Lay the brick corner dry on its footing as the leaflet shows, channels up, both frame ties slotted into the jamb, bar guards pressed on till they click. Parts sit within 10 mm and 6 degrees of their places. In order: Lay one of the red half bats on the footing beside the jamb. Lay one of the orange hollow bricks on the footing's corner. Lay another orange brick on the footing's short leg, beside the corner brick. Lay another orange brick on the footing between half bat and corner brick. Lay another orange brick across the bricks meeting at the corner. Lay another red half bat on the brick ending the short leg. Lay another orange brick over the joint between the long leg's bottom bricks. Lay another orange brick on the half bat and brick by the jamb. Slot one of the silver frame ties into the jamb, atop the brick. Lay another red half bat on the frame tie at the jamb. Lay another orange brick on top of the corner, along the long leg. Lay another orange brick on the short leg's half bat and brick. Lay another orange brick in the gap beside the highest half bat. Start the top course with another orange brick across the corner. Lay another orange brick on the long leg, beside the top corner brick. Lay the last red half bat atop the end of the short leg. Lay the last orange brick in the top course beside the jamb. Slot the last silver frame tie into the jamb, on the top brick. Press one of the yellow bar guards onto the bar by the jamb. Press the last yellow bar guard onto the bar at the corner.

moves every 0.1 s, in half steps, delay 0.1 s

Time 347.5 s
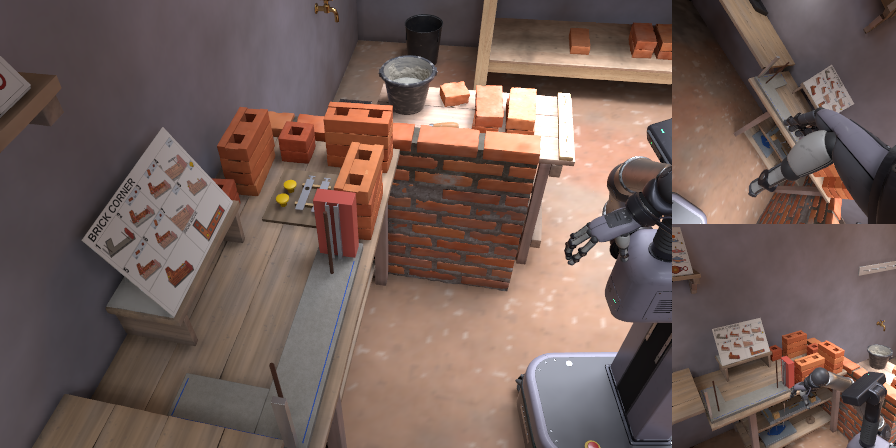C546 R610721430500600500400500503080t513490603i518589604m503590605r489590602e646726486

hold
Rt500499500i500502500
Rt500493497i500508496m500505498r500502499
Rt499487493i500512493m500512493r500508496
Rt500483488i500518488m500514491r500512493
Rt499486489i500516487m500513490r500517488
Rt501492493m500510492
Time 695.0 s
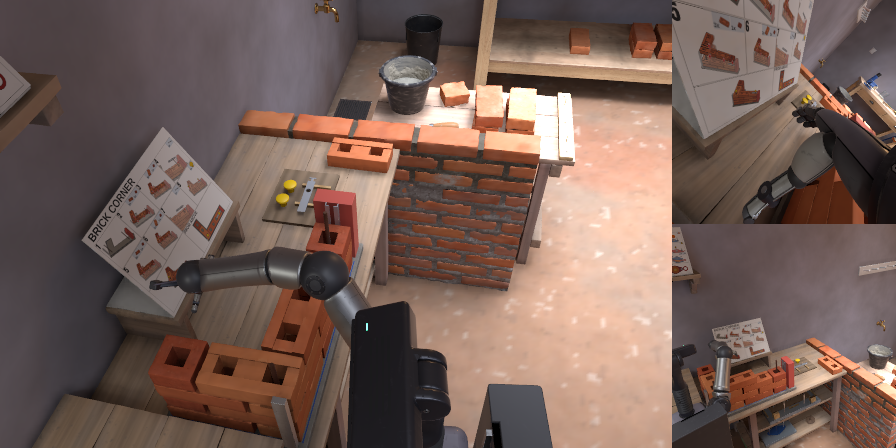C546 R404770467479598502509500600080t513472592i518607592m503607594r490608590e483708423

B480440491
B478437490
B478434490
B477431489
B476429489
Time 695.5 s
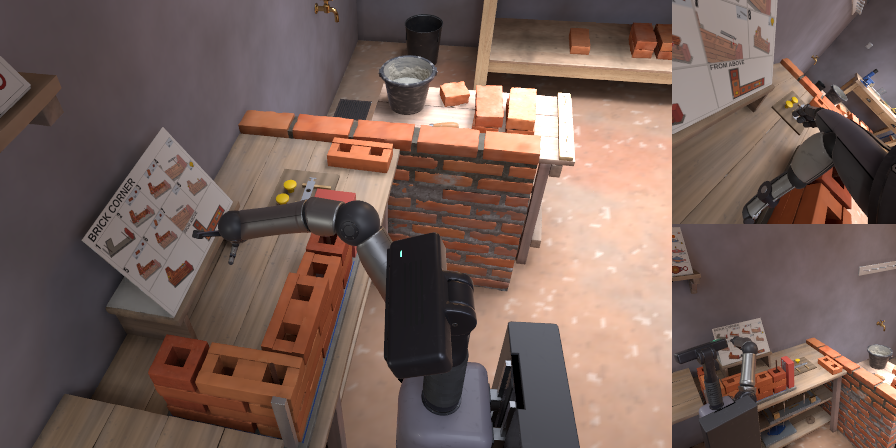C546 R423770503479598502513500599080t513472592i518607592m503607594r490608590e499708456

B475428489
B475427489
B475426489
B475426489
B475427489
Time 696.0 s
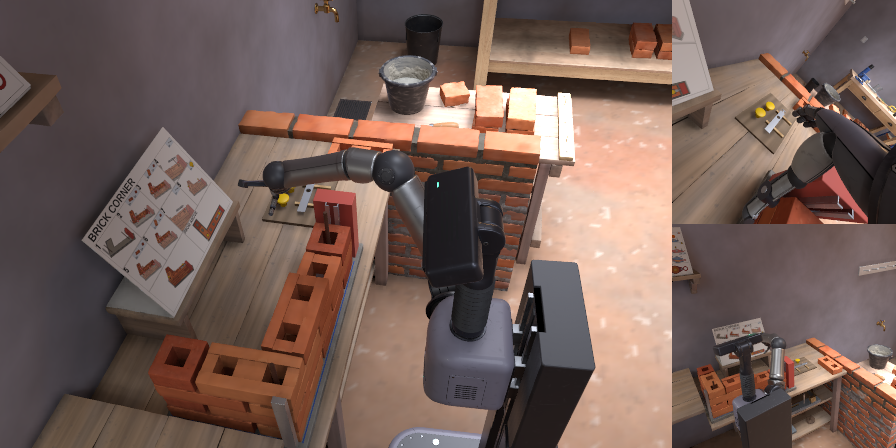C546 R446770543479598503517500599080t513472592i518607592m503607594r490608590e520708493

B476429489
B477431489
B477433489
B478436490
B479439491
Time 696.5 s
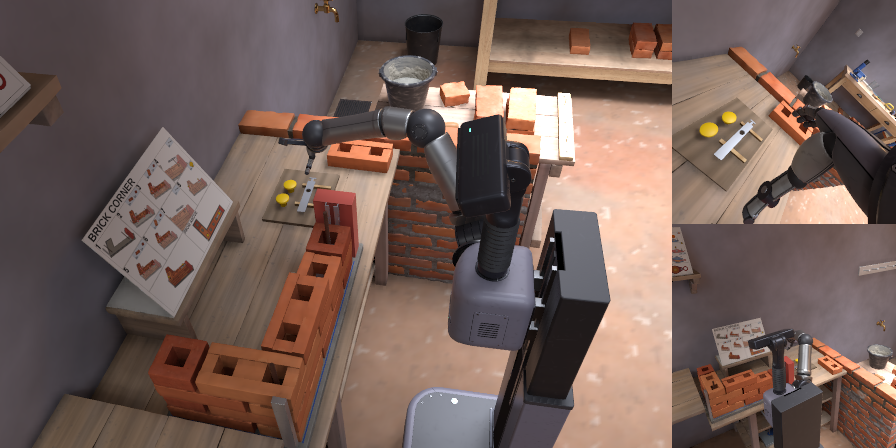C546 R469770581479598504521500598080t513472592i518607592m503607594r490608590e542708527

B481443491
B483448492
B484453493
B486457494
B487462494
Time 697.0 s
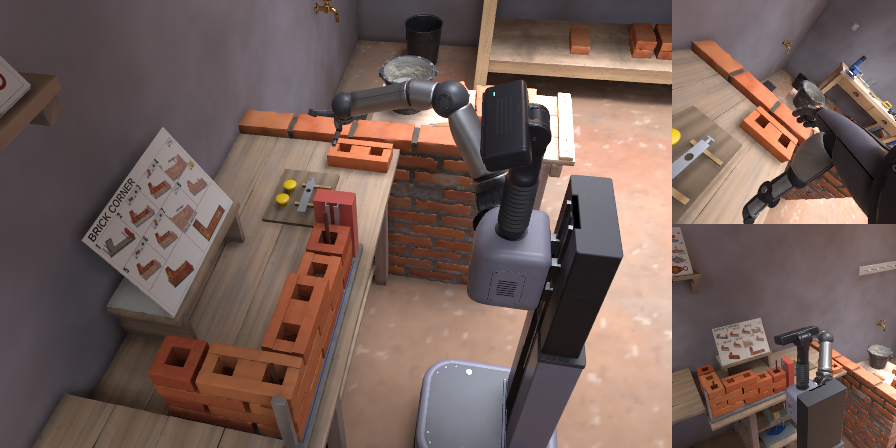C546 R486770607480598505523500597080t513472592i518607592m503607594r490608590e558708552

B490468495
B491475496
B494481497
B495487498
B498493499
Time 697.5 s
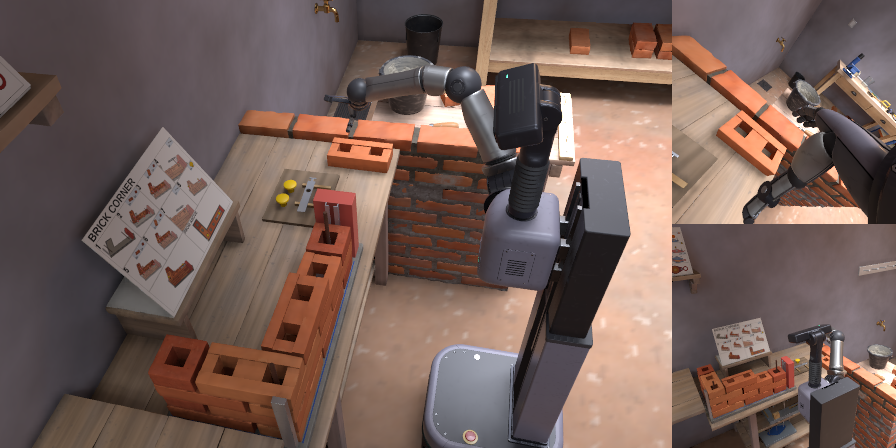C546 R495770620480598505525500597080t513472592i518607592m503607594r490608590e566708564

hold
hold
hold
hold
R502502502
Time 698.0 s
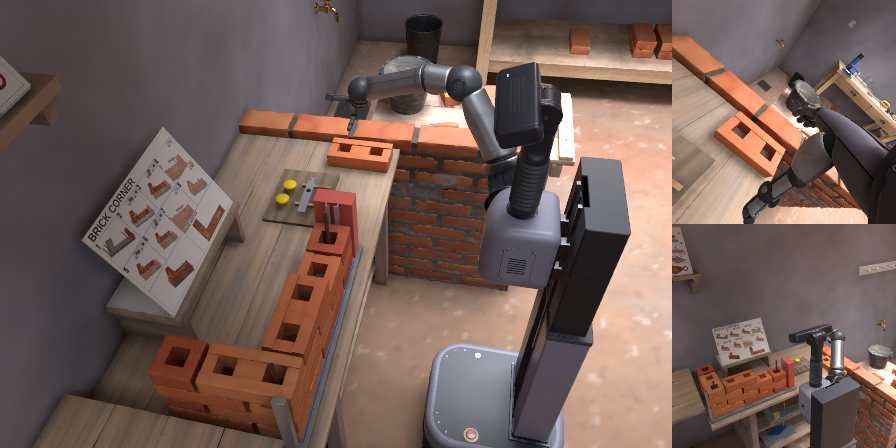C546 R495770621480598505525500597080t513472592i518607592m503607594r490608590e566708565

R502516508
R503536518
R504564534
R505588548
R505604556
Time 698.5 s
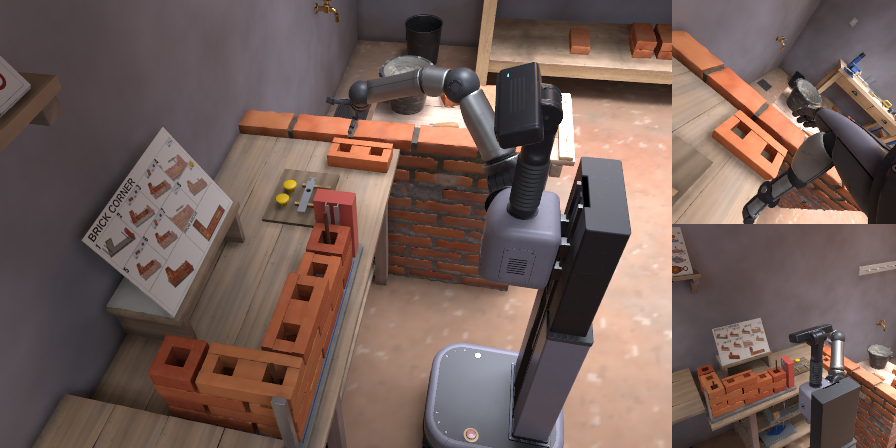C546 R496779625480598505525500597080t513472592i518607592m503607594r490608590e564712567

R505612560e470566538
R505614560e470574540
R507616562
R507614560
R507608558
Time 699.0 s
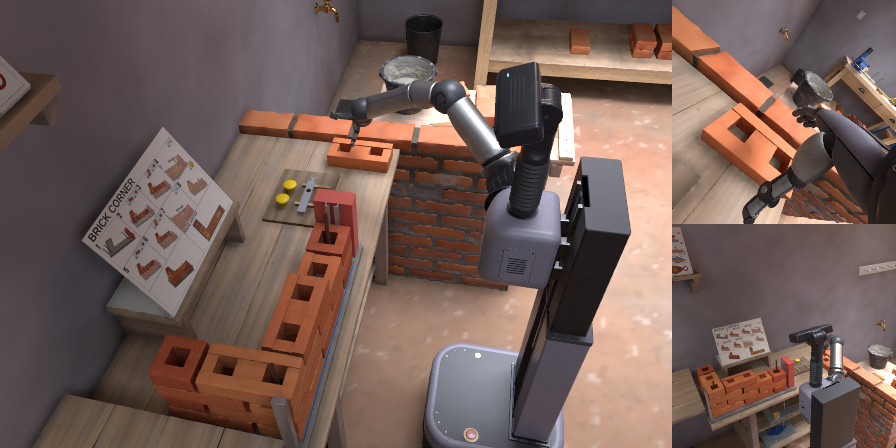C546 R497802638480598505525501597080t513472592i518607592m503607594r490608590e557726574

R507590548
R506568536
R503540522
hold
hold
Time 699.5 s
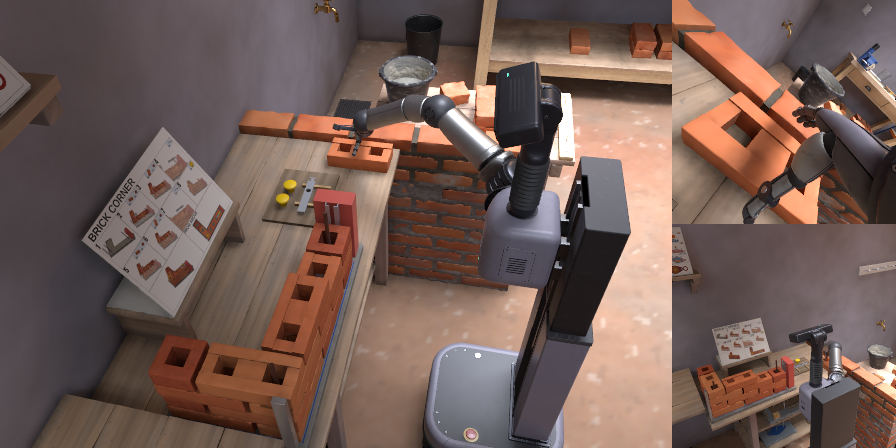C546 R498815645480598505525500597080t513472592i518607592m503607594r490608590e554738577

hold
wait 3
R498518498500502500500
R496540500
R496556500
R498556500
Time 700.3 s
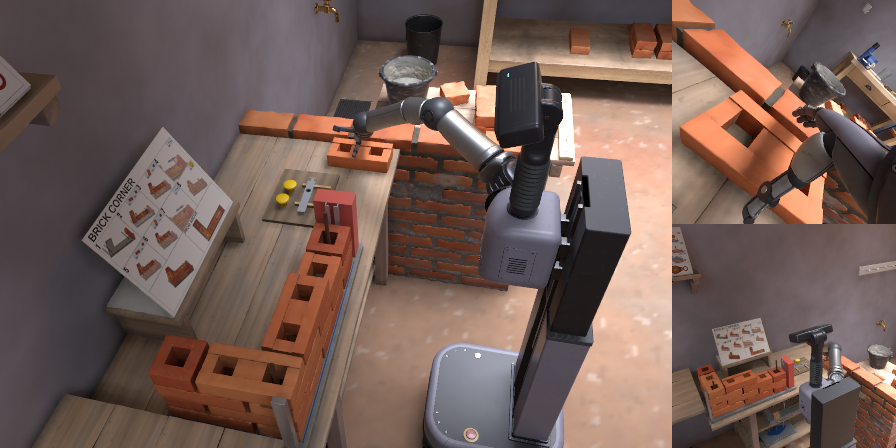C546 R497819645480598505526500597080t513472592i518607592m503607594r490608590e552742577

R500540498
hold
hold
hold
hold
